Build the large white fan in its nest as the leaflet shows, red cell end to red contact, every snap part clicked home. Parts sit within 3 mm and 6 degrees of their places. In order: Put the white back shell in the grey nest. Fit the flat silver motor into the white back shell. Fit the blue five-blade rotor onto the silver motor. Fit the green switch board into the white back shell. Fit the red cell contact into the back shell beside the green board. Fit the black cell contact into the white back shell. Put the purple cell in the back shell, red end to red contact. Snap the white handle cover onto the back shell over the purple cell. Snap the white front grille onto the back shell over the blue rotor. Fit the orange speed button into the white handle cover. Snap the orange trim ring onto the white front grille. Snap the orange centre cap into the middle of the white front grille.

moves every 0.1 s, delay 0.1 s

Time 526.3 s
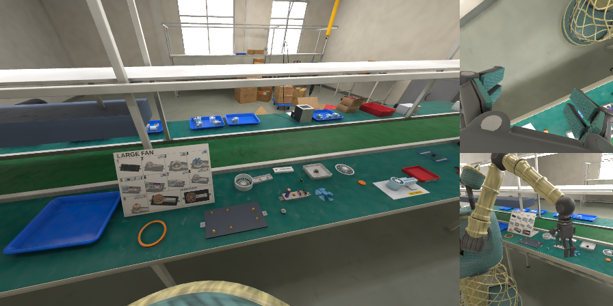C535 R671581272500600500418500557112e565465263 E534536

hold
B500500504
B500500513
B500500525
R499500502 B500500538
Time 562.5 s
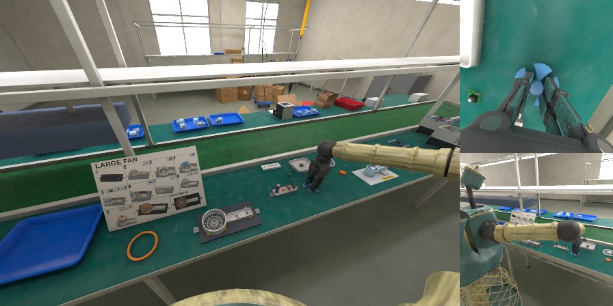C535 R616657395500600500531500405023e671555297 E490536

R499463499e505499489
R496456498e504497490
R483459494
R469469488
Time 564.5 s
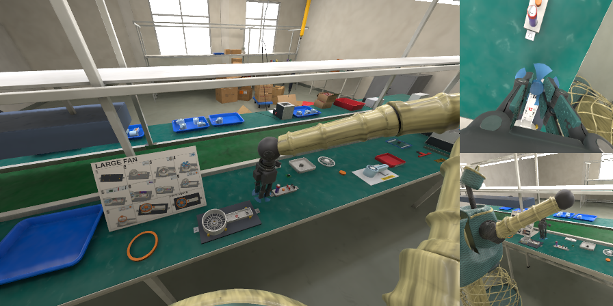C535 R534634362501600500533500406023e632521330 E490536

R451500480e456486526
R451500480e455488524
R451500480e453489522
R451500480e451490521
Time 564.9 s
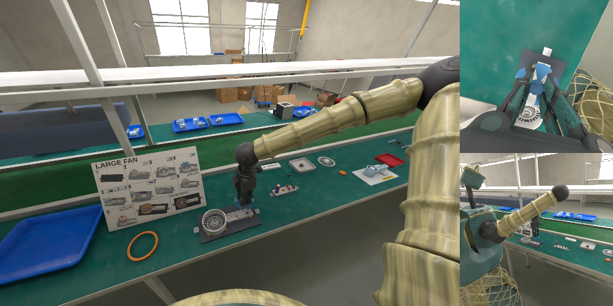C535 R513634353501600500533500405023e612515341 E490536

R451501481e450492520
R452503481e450494518
R459513483e453500518
R468523487e458507518
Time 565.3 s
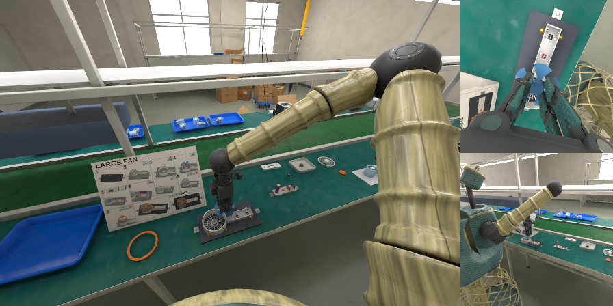C535 R493635345501600500533500406023e590512349 E490536

R481526493e472512515
R493522498
R499512500
hold
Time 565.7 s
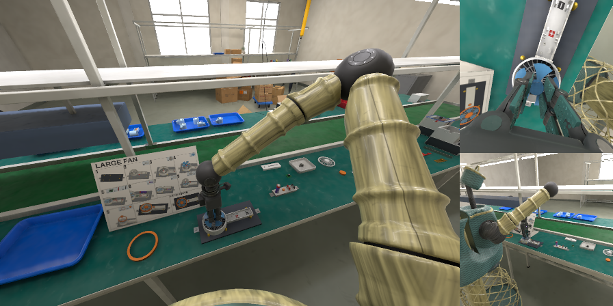C535 R486645342500600500533500405023e581516353 E490536

R500500500500499500500
hold
hold
hold
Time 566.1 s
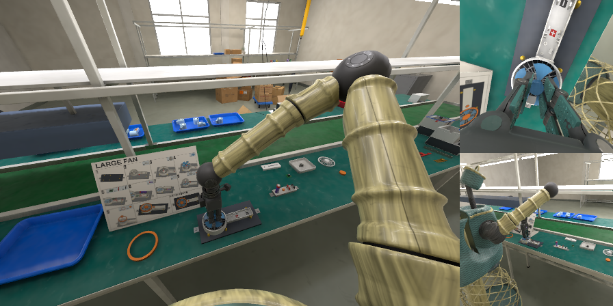C535 R486646342500600500533500406023e581516353 E490536

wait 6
R500501500
R499503499500501500500
R499505499
R500506499
R500506500
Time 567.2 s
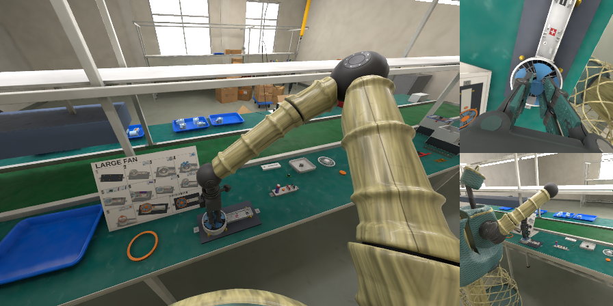C535 R486647342500600500533500405023e580517354 E490536

R500505500
R499505500
R499505500
R500506500
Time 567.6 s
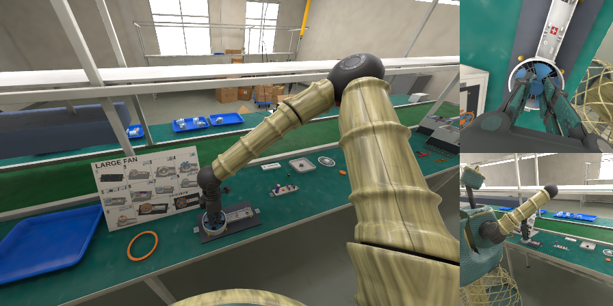C535 R486650342500600500533500406023e579518355 E490536

R500505500
R500498500
hold
hold
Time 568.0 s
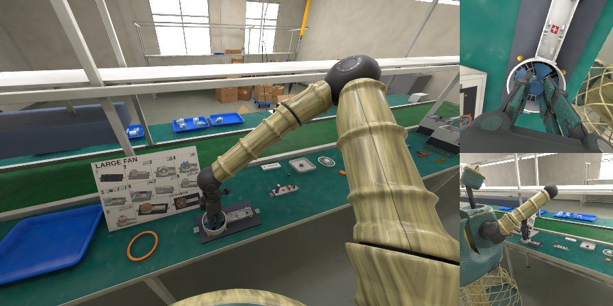C535 R486650342500600500533500405023e579518355 E490536

hold
hold
hold
R500500499
R500501500
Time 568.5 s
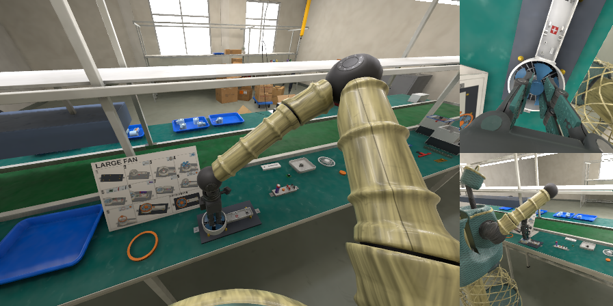C535 R486650342500600500533500405023e579518355 E490536

R500501499
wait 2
R500500500
hold
R500500501
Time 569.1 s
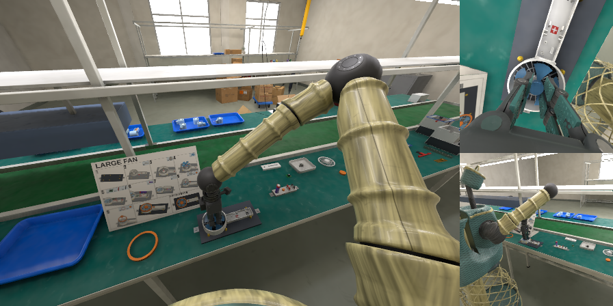C535 R486651342500600500533500405023e579518355 E490536

R499500501
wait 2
R499499499
hold
R500500499
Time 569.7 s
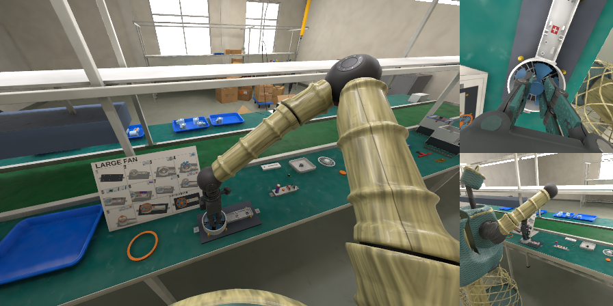C535 R486650342500600500533500405023e578518355 E490536

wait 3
R500500500
hold
R500501500
R500502500
hold
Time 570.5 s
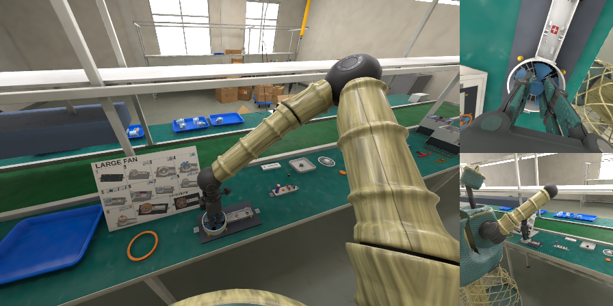C535 R486651342500600500533500405023e578518355 E490536

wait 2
R500502500
R500505500
R500506500
R499509500
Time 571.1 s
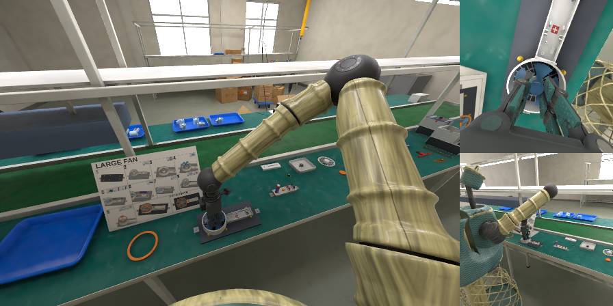C535 R486651342500600500533500405023e578518355 E490536

R500511500
R500513500
R500515500
R500516500e496512506
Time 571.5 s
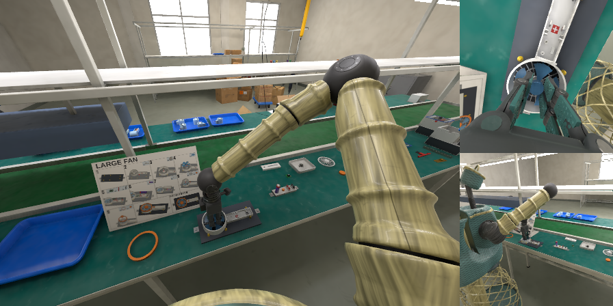C535 R486652343500600500533500405023e577518356 E490536

hold
hold
hold
R500508499
R500501499499500500513
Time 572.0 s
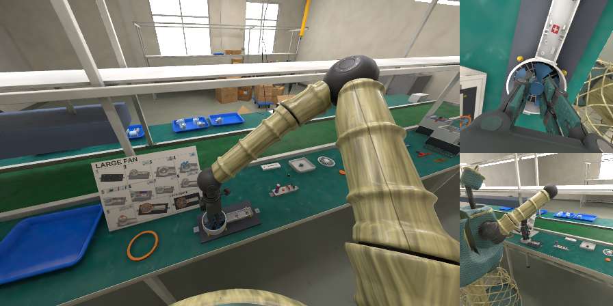C535 R486652343500600501532501405023e578518356 E490536

R500500499
hold
hold
hold
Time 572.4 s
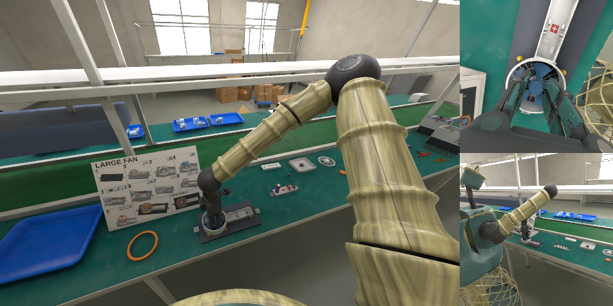C535 R486651342500600500532500405036e578518355 E490536

hold
R500488500
R501476502500500500514e513489492
R510467507e526487487
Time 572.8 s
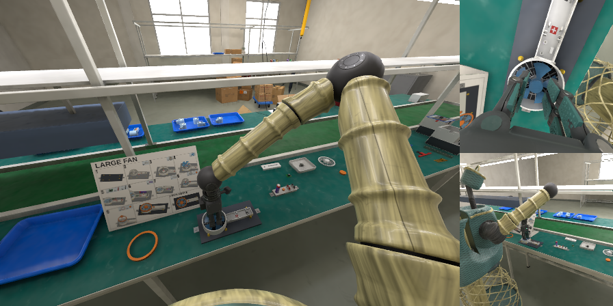C535 R486646342500600500532500405042e581516353 E490536

R521466514e538488483
R532477522e546496483
R540491529e548505485
R544499531e547510485
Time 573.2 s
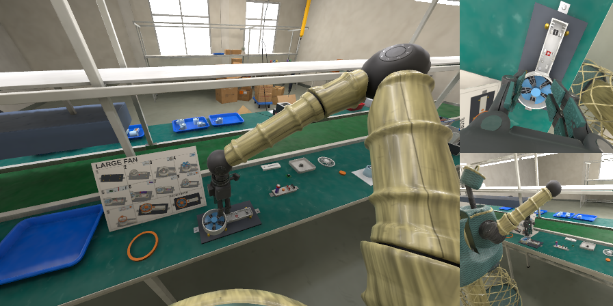C535 R499637351500600500533500405050e600514346 E490536

R544500532e545510484
R544500532e543512484
R544500531501501499500e540513484
R544501531e537513483
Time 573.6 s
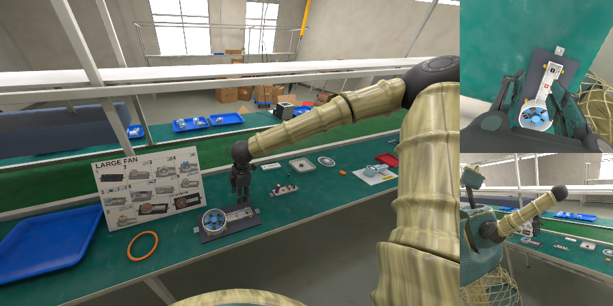C535 R521637366499600500532500405050e620520339 E490536

R544500532e534513483
R544500532e532513483
R545500532e529513483
R545500532500501499500e526513484
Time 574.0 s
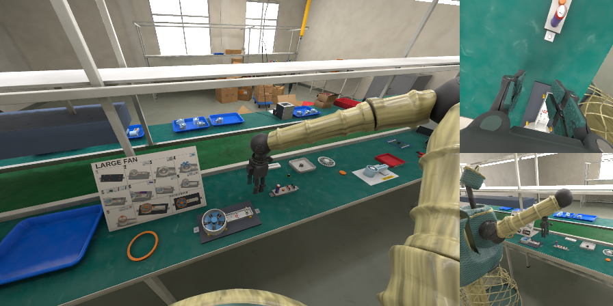C535 R538637379499600500532500405050e635526331 E490536

R544500532e522512486
R543500532e521512487
R544499532e518512488
R544499532e516511489
